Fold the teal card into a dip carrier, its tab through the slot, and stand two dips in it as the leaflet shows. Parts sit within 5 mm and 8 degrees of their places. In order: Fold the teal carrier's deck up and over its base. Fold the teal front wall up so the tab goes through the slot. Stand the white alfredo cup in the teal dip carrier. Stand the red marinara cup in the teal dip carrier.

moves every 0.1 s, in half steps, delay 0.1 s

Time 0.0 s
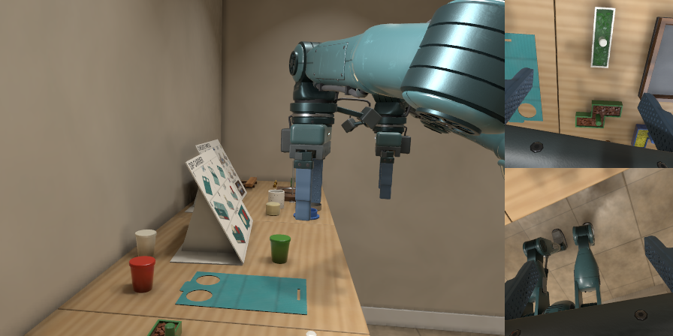C507 R574539457500600500529500596110e627496509 L525536395500600499472499404110e544490324

hold
B501499501
B503495502
B505490504
B508485505
B511480507
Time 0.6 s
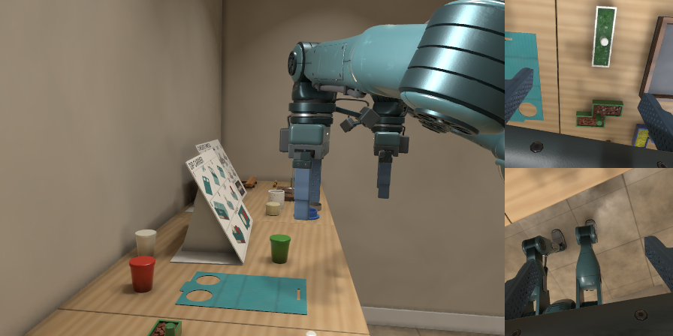C507 R574539459500600500529500596110e625496511 L525536396500600500473500404110e544490325

B513476509
B515473511
B517469512
B518466513
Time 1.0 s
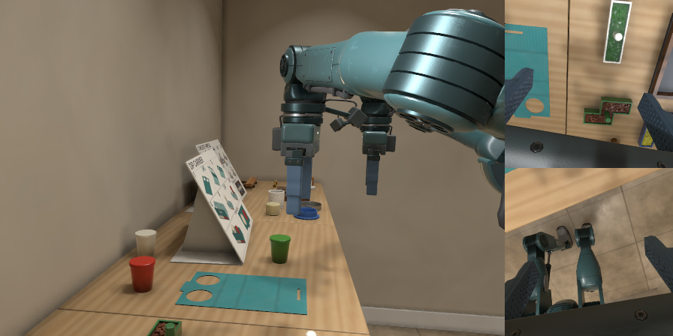C507 R569539468500600500526500597110e620496521 L522536404500600500475500403110e543490333

B520464514
B521463515
B521463515
B521462515
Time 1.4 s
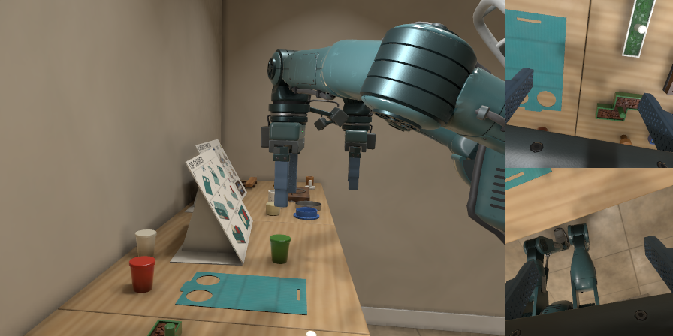C507 R563539480500600500523500597110e610496537 L518536415500600499478499402110e541490346

B520463515
B520464514
B519466513
B518468512
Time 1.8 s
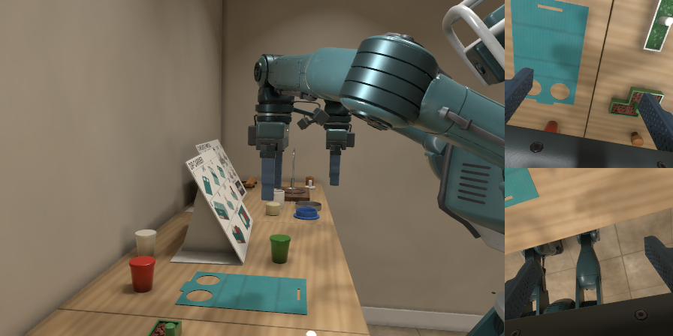C507 R554539495500600500518500598110e599496552 L512536428500600499483499401110e539490359

B516470512
B514474510
B511478508
B509483506
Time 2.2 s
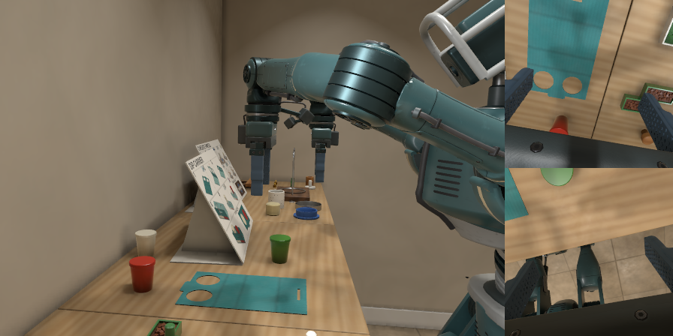C507 R546539506500600500515500599110e590496565 L507536438500600499487499401110e537490370

B507488505
B504493503
hold
hold
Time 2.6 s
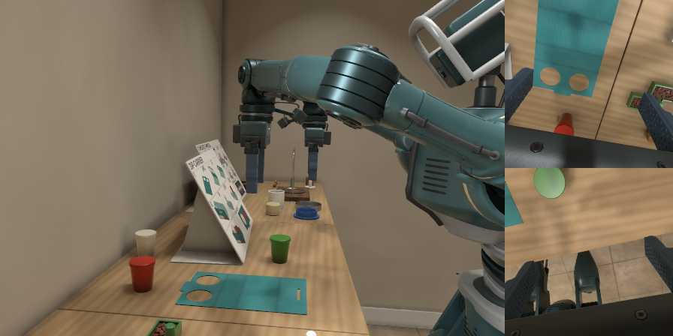C507 R543540511500600500513500599110e586496570 L505536442500600499488499401110e535490374

hold
hold
hold
hold
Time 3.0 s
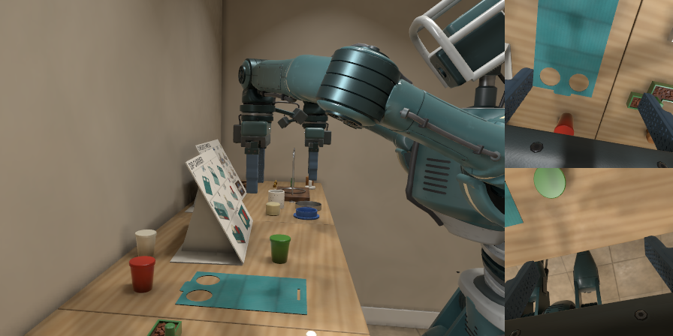C507 R543539511500600500513500599110e586496570 L505536442500600499488499401110e535490374

R500504491499500502500 L495502502500488500460
R499508479501500503500 L489506504502476501460
R498512468502500505500 L481510506501462503460
R496514458501500507500 L477512506503452504468
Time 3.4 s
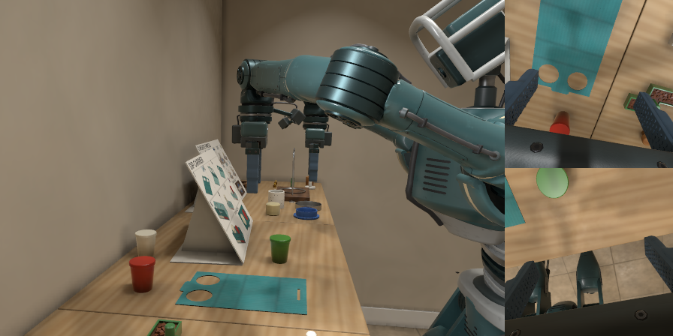C507 R543540509499600500513500599110e585496570 L504536442500600500496500400096e535490375

R496518449500500509500 L475514510503444504500
R495520442500500509500 L472514511503438504500
R494522435501498512500 L471514510504436502500
R494524430501498512500e454482457 L471514510505438503500
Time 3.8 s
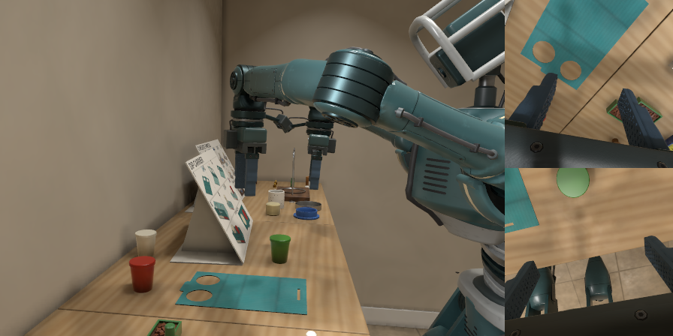C507 R542544499493600501513500599110e578495565 L499539444497600501535502407064e535490377

R495526428501500512500e452480452 L471514510504438504500
R495526428501500512500 L471514510503436504500
R494526430500500513500 L471514510505436503500
R494524430501500512500 L471516510505436503500e499498520
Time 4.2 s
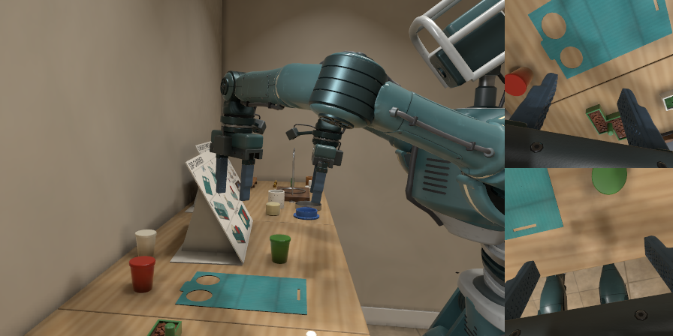C507 R541549484484599503513499599110e568491554 L492542446494600501573505432064e534491381

R495524428501498512500 L471516510504436504500
R494524428501498512500 L471512510504436504500
R494526430500500513500 L471514510507438504500
R494524430501500512500e465492427 L471516510507438504500
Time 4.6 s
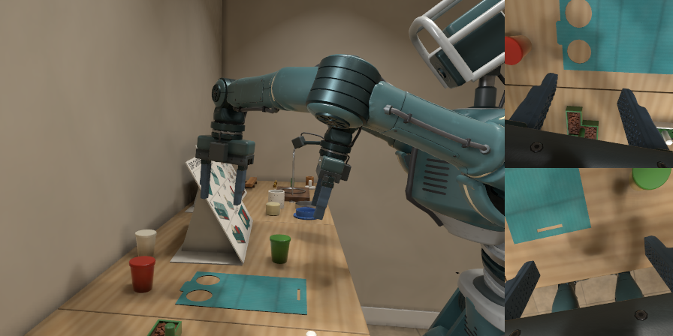C507 R540554469475597504512499599110e558490540 L486545448491600501596509473064e533491385

R495522433499500511500 L471514510508436502500
R496520440499500511500 L472512511510438503500
R496520449500498509500 L470514512510438503500
R496514458501498507500 L470516512510438503500
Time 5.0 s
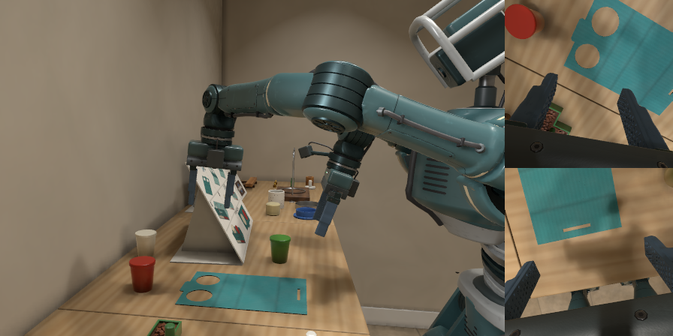C507 R538559455467594504512500599110e551489525 L480548450488599502598511519064e533493390

R496510467501500507500 L471514510510436503500
R498508477 L471514510510438503500
R499504488 L471514510510438503500
L472514511510438503500
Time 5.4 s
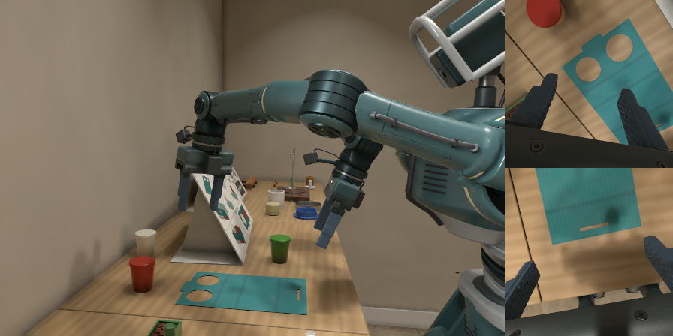C507 R538561448463593505512500599110e549490516 L474551452485599503582510556064e532495395

R500500500 L471514510510436503500
L471514510512438504500
L473514509512442504500
L476512508510448503500
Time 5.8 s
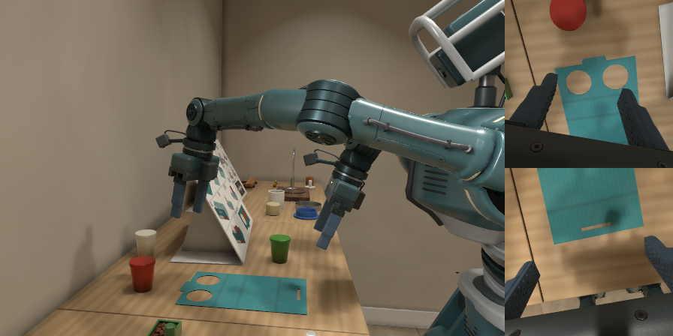C507 R538562447463593505512500599110e549490515 L467554454482598503543505590064e532498401

L481508506508460502500
L487506505504472500500
L493504501502484501500
L497502501
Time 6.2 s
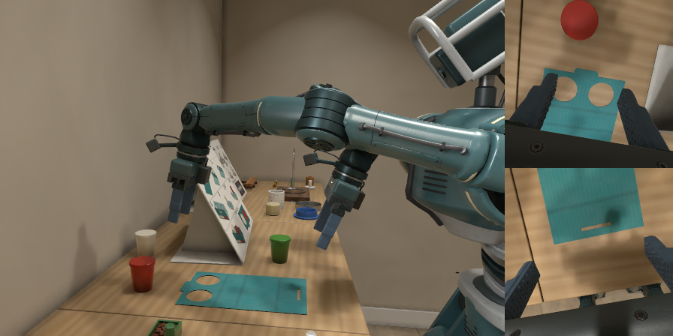C507 R538562447463593505512500599110e549490515 L463556456480598503515500599064e532501406

hold
hold
R487518503500500509500 L504518502
R471540508503500517500 L506540501
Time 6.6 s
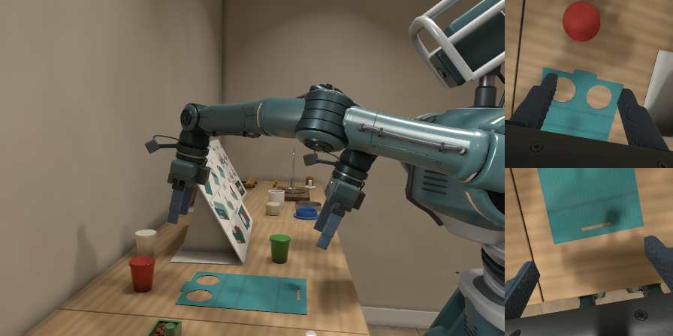C507 R537562447462593505512500599110e549490515 L463557456479598502512500599064e532501406

R456566512503500526500 L508566502
R445580515504500533500 L510582503
R445588517505500536500 L510596503
R448586514505500536500 L508600502e495542502
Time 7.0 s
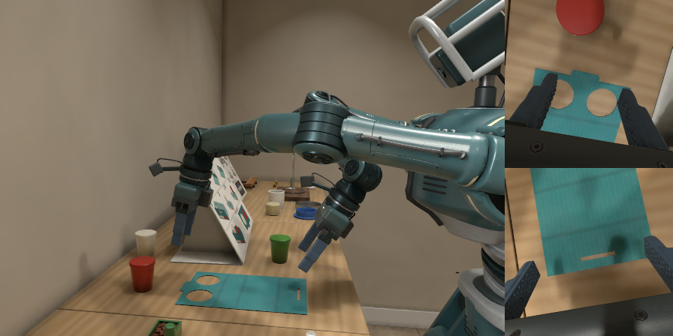C507 R528576450445583507512500599110e546495512 L465571456479598502512500599064e531506404

R464572509502500528500 L504594502e496544513
R482556505501500516500 L499586502
R495534502501500507500 L495562502
R499520502 L494544499
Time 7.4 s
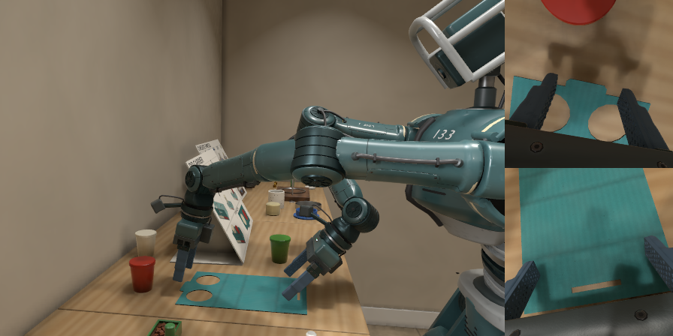C507 R521590452432573509512500599110e544505505 L466591457479598502512500599064e530515406

R500514500 L496526500
R500514500 L497518501
L497512501
L498510499
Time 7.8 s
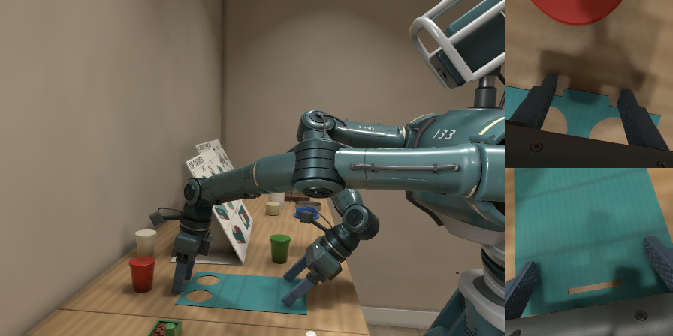C507 R521593452431572509512500599110e543508504 L465596457479598502512500599064e530520408

L498512499
hold
hold
R499502502 L500506500501500498496
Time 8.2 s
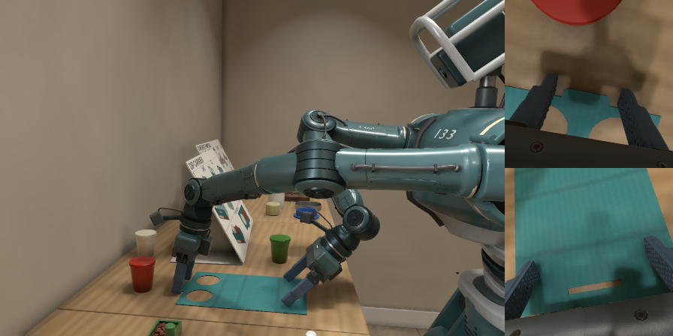C507 R521593452431571509512500599110e543508503 L465596457479598502512501599064e531521409

R497500501 L502502501501500498493
L504502502
R497498501
hold
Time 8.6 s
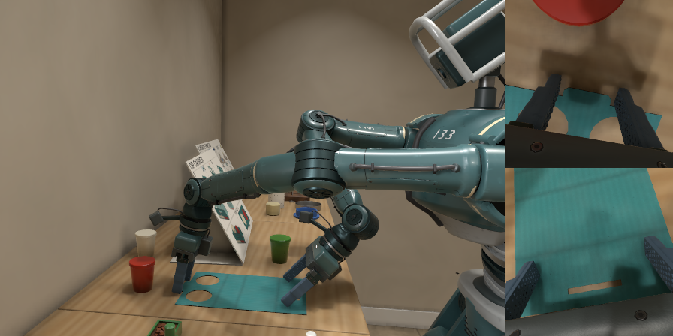C507 R521593452431572509512500599110e543508504 L465596457479598502512501599057e530521408

hold
R499500502 L504502502500500500489
hold
hold
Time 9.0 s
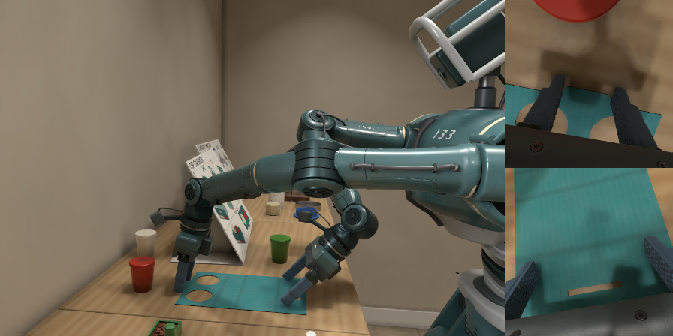C507 R521592452431572509512500599110e543507504 L465596457479598502512501599049e530520408

hold
L500502500500500500496
hold
R500502500 L500500500
L500490500
L501478498
L503458499
R500502500 L507444499
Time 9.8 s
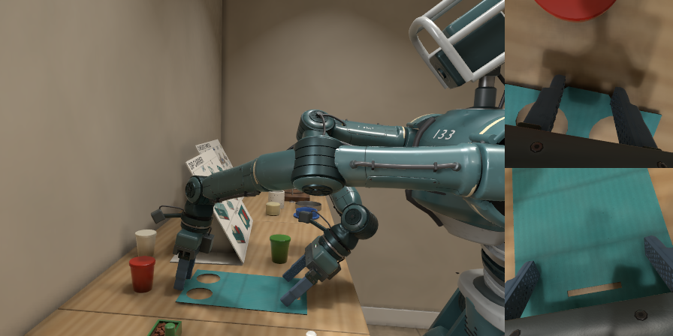C507 R521593452431572509512500599110e543507504 L466594457479598502512501599049e530519407

R500506500 L516428499
R500510500 L524422496
L536422495
L543428494
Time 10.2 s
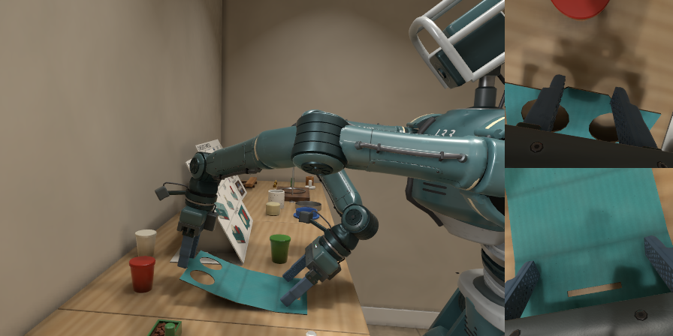C507 R521593452431572509512500599110e543508504 L468580457478598502512501599049e530508402

L552434494
L560440492
L566444493
L566446493
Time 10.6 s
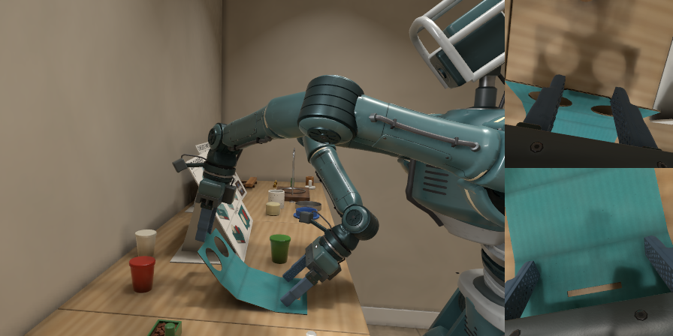C507 R521593452431571509512500599110e543508504 L479565455478598502512501599049e532495393

L569448492e520446468
L571454493e521450470
L573460492e523456471
L576466491
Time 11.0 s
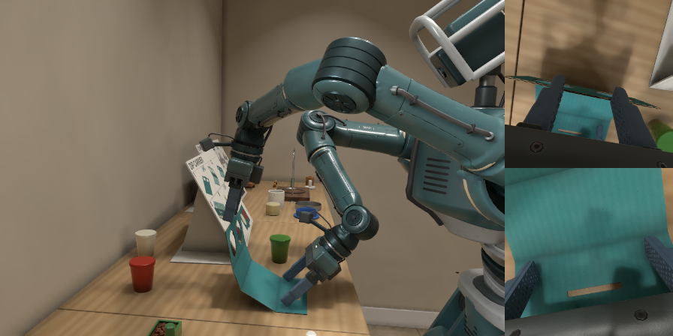C507 R521593452431571509512500599110e543508504 L493554454478598502511501599049e536484386

L580472491
L580480491
L573488492
L566494493
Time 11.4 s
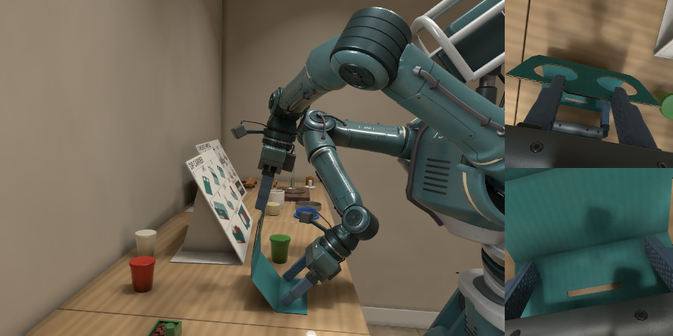C507 R521593452431571509512500599110e543508504 L508548452478598502511500599049e541477380

L549496495
L535500497499500497500
L518500500
hold
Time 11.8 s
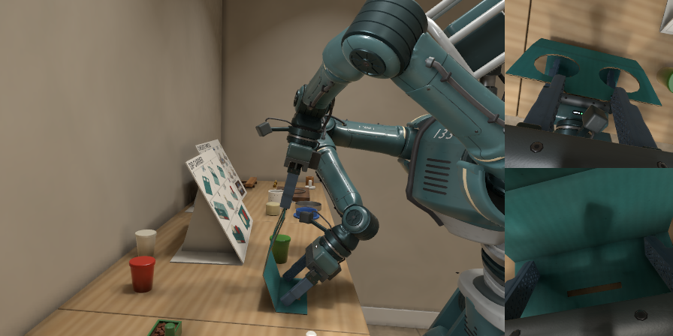C507 R521593452431571509512500599110e543508504 L522546450479598502511500599049e544473377

L499502502
hold
L495502502
L480504504
L462508505
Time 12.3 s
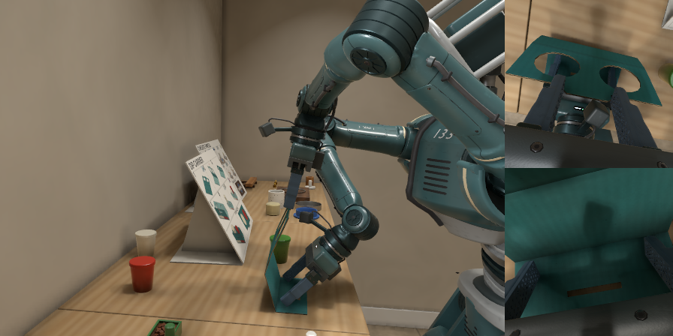C507 R521593452431571509512500599110e543508504 L523546450479598502511501599049e544473377

L440514508
L426520510e482522518
L421528510e480526523
L424534509502500501500
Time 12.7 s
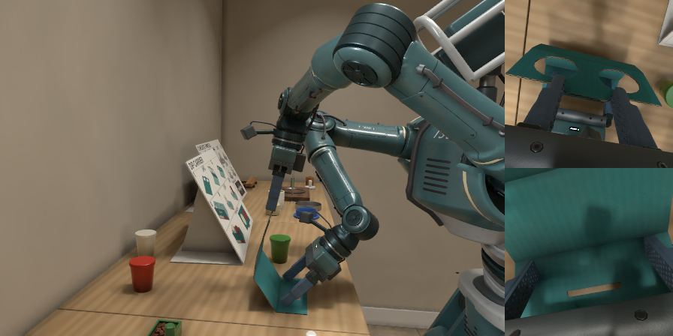C507 R521593452431571509512500599110e543508504 L512549451480598502512501599049e541477380

L436544508
L453550506
L471552504
L484552501
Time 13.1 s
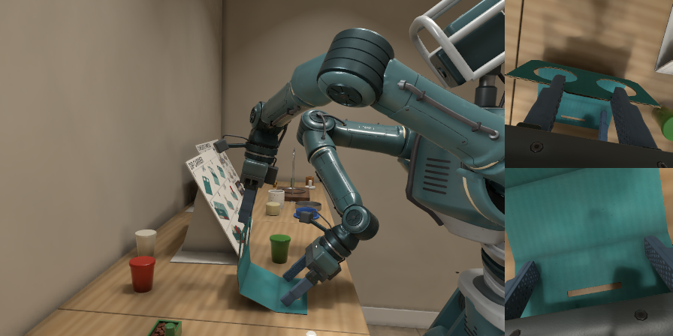C507 R521593452431571509512500599110e543508504 L499557453480598502512500599049e536484384

L500544500
L517532497
L531524495499500497500
L538528495499500493500
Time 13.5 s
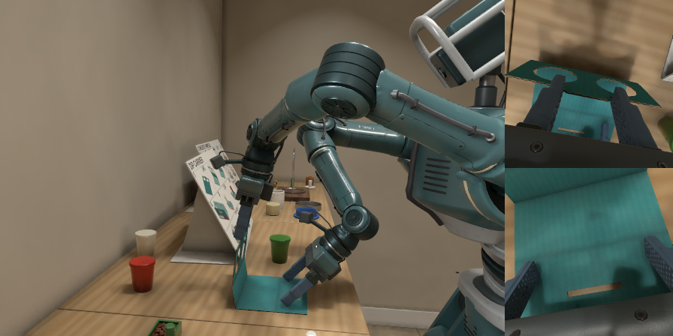C507 R521593452431571509512500599110e543508504 L498564453479598502512500599049e535487385

L541528494498500490500
L545528495499500488500
L543532494498500486500
L540536495498500486500
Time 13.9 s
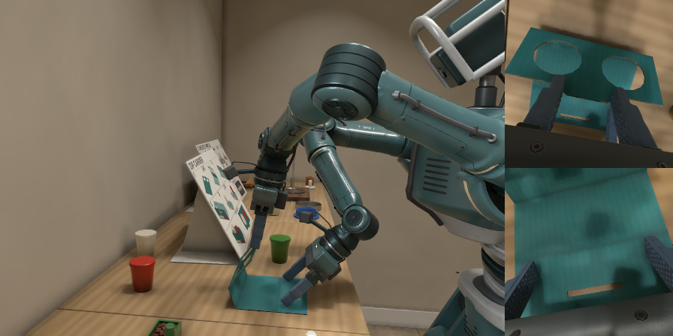C507 R521593452431571509512500599110e543508504 L507569452484599502512500599049e535488384

L533536496498500486500
L528532498499500488511
L516518499
hold
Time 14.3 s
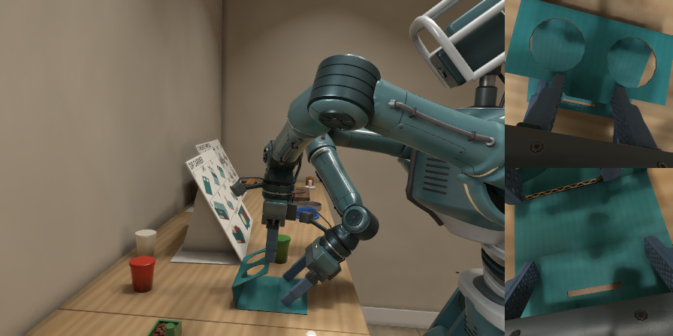C507 R521593452431571509512500599110e543508504 L515576451494600500512500599050e533492383

hold
L496502498
hold
hold
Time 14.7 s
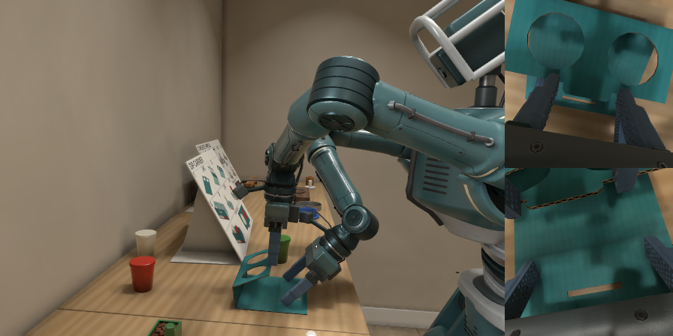C507 R521593452431571509512500599110e543508504 L516577451494600501512500599060e533492383

hold
L507510499499500488500
L514516498498500477500
L514520498496500471500
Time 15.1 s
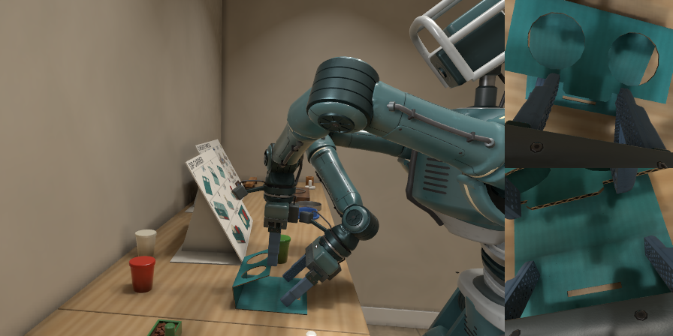C507 R521593452431571509512500599110e543508504 L516577451497600500512500599060e533493384

L512520499496500471500e491528513
L509520500498502472500
R500506500 L504518500498502477500
R503490499499500502500 L502512501498500486500
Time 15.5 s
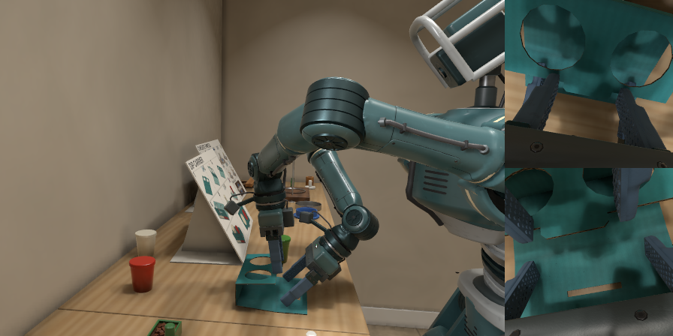C507 R521593452431571509512500599110e543508504 L519581451518598498512500599060e531499386

R507468499500500504500
R510444498503500513500
R504434500502500519500
R483446503501500516500
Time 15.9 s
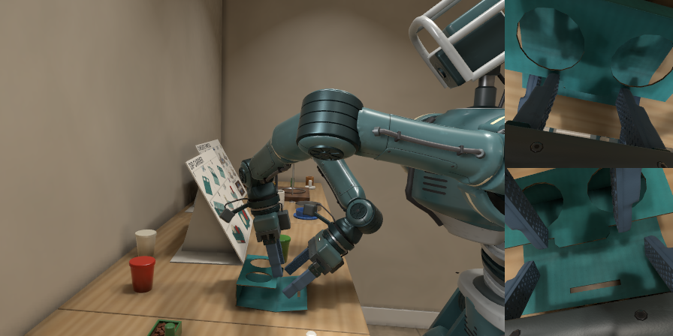C507 R522588452429570509512500599110e544504503 L519583451524597497512500599060e530502387

R462466505501500512500
R457490506
R467504504 L498500499
R483514503 L494492499
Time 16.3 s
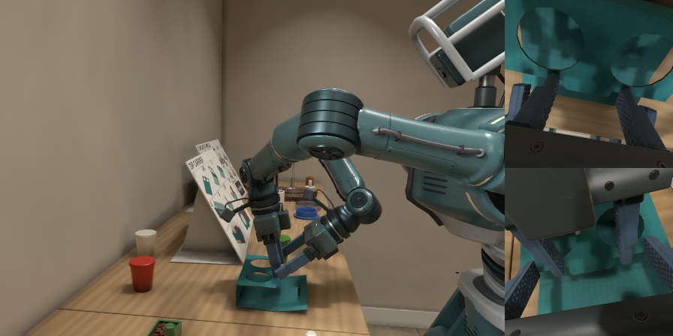C507 R516579452422562510512500599110e545499504 L519583451524597497512500599060e530502387

R496518500 L486486502
L469490505501500503500
L456498507502500505500
L460514505500500504500
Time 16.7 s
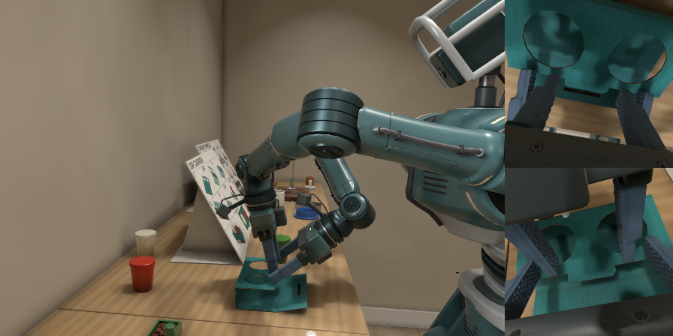C507 R514581453422562510512500599110e544501504 L516581451523597497512500599060e530502388

R500502500 L471530504
L490546502501500503500
L503552499501500503478
L511548496
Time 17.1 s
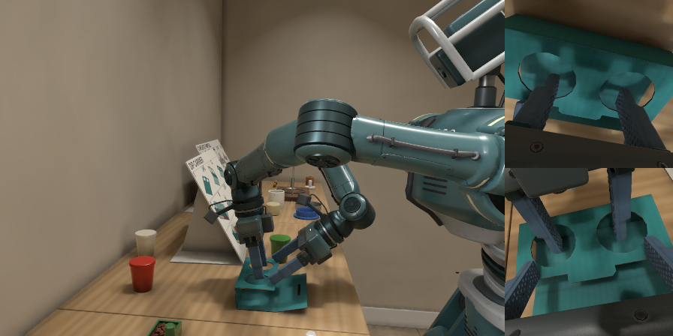C507 R514581453422562510512500599110e544501504 L510586452521598497512500599060e529506390

L507538499
L504528500
L503518499
L503510499
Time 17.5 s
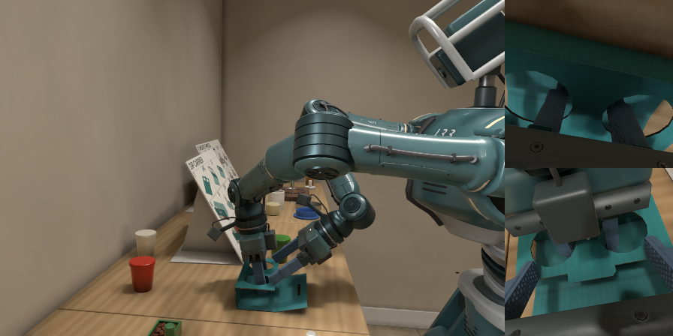C507 R514581453422562510512500599110e544501504 L511594452520598497512500599038e529510391

hold
hold
R502500501 L503506499500500504500
R504498500 L503504499502500510487
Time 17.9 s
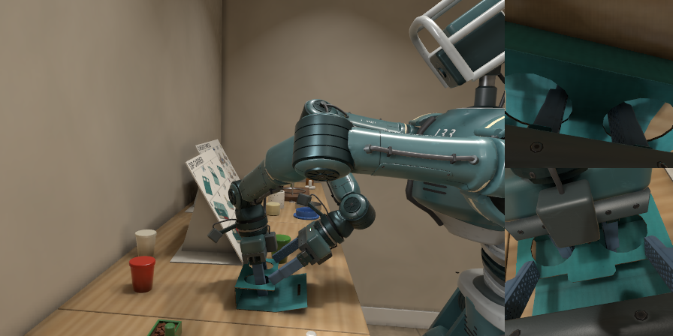C507 R514581453422562510512500599110e544501504 L511595452520598497512500599038e529510391

R504498500
L502504501501500503500
hold
hold
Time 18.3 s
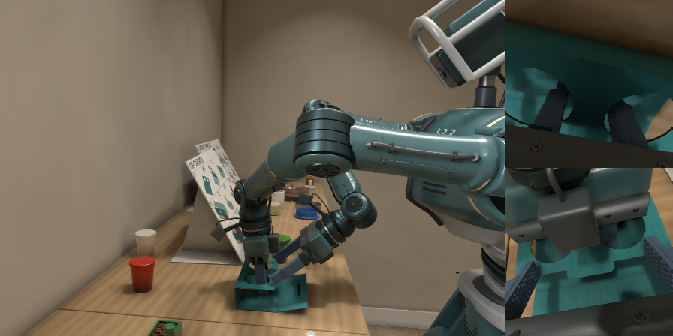C507 R515581453422562510512500599110e544501504 L512595452515599498512500599037e529509390

hold
hold
hold
L500500500500500500500
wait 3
L500500500500500500510
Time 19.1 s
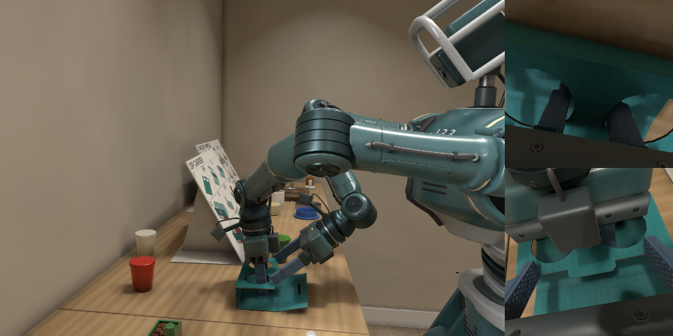C507 R515581453422562510512500599110e544501504 L512595452515599498512500599033e529509390

L500500500500500500503
hold
hold
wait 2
R503502499 L500502500500500504500
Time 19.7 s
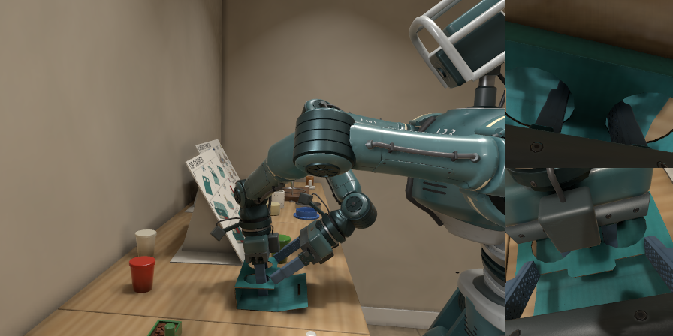C507 R515581453422562510512500599110e544501504 L512595452515599498512500599036e529509390

R503504499 L503504499502500510500
R504504500 L503504499503500513500
R504504500 L503504499501500512500
L503504499501500507497
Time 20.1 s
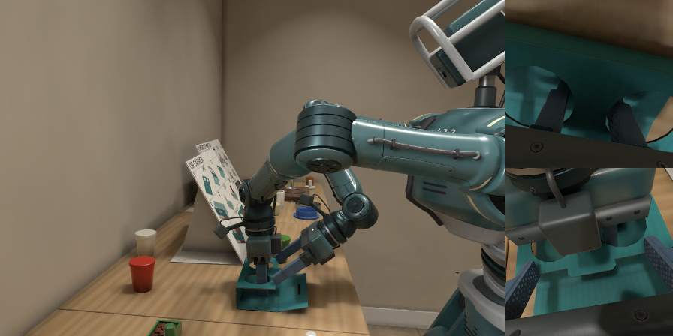C507 R516581453422562510512500599110e544501504 L512595452509600499512500599036e529507389

L503504499501500503490
L503502499501500498490
hold
hold
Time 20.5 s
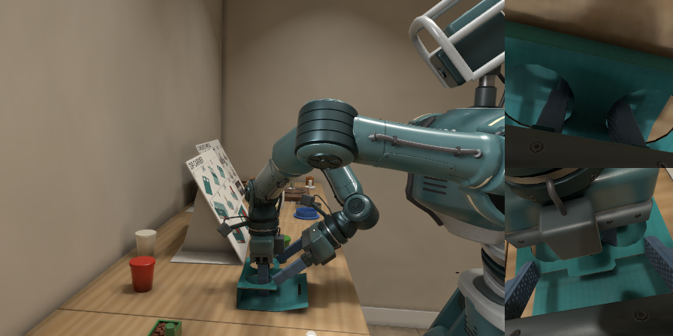C507 R516581453422562510512500599110e544501504 L512595452505600499512500599035e529506389

hold
hold
R521496499500500496500 L501506498500502500500
R545492495499500488500 L501510498
R567498491497500474500
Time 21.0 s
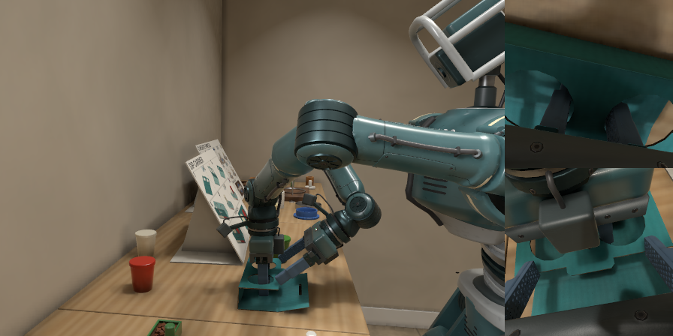C507 R519581452423564510512500599110e544501504 L512595452505600499512500599031e529506389

R576510491495500460500
R571524493494500454500 L500510500501500498494
R555534494494500454500
R534544495495498455500
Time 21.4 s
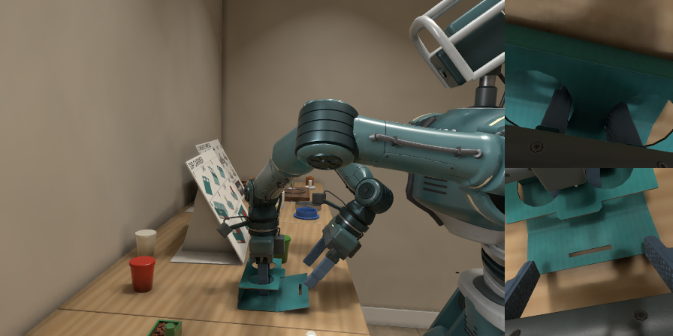C507 R534584451444582507512500599110e544501507 L512595452505600499512500599030e529506389

R517546497496498458500
R503540499496500467500
R494528499497500479500
R487514503499500493500
